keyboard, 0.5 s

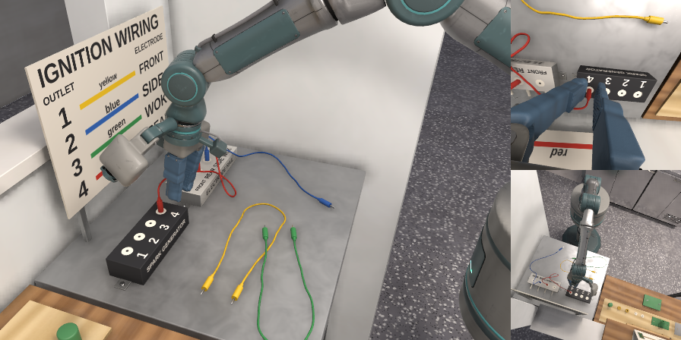R -152 524 707, -18 98 5, -49 -5 -87, 16. Camera 1499, 1 55 83, 100 -1 0

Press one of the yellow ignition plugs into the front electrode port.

> d38 r48 s36 k17 e22 l11 z4
